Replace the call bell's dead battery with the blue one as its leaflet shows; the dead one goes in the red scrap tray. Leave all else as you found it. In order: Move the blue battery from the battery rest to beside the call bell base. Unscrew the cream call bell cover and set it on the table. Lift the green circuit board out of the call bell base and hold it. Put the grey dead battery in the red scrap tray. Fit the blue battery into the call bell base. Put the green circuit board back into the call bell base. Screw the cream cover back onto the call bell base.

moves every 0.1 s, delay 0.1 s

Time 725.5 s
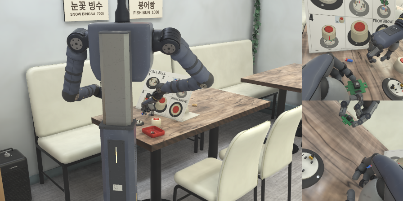C516 R496670744500600500428500569010t518529606i518565608m506543574r490540566l479539559e574597681 L456659752551568448426504433015t516474624i515434626m506455563r490457556l478458551e389617689

R497500512500483500500
R497499514500482500500
R497499514500482500500
R496500513500481500500
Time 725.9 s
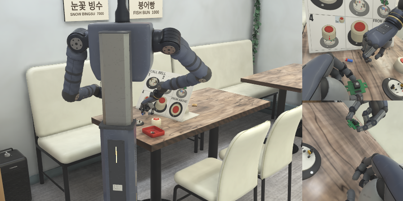C516 R495670749500600500413500549010t518529606i518565608m506543574r490540566l479539559e572591691 L456659753551568448426504433015t516474624i515434626m506455563r490457556l478458551e389617689

R496500513500481500500
R496499514500481500500 Lt500491498
R496499514500481500500
R496500513500481501500
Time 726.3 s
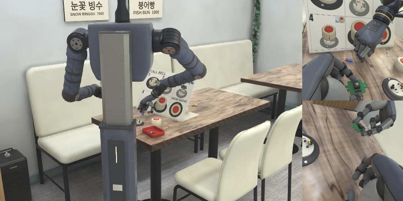C516 R493670755501600500403501523010t518529606i518565608m506543574r490540566l479539559e567588699 L456659752551568448426504433015t516474624i515434626m506455563r490457556l478458551e389617689

R496500513500481501500
R496499513500481500500
R496499513500481500500
R496500514500482500500
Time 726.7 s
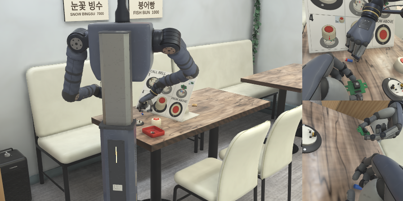C516 R492670761500600500400500495010t518529606i518565608m506543574r490540566l479539559e557589705 L456659752551568448426504433015t515474624i515434626m506455563r490457556l478458551e389617689

R497501512500483499500
R497500509501487499500
R498499507501491500500
R500500503500495500500
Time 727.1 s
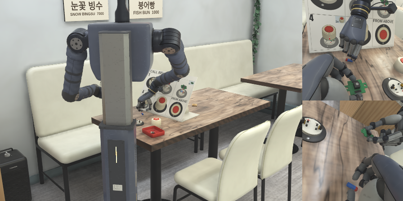C516 R490670766500600500404500473010t518529606i518565608m506543574r490540566l479539559e545589712 L456659753551568448426504433015t515474624i515434626m506455563r490457556l478458551e389617689

hold
R500500500
hold
R499500500
R495505503
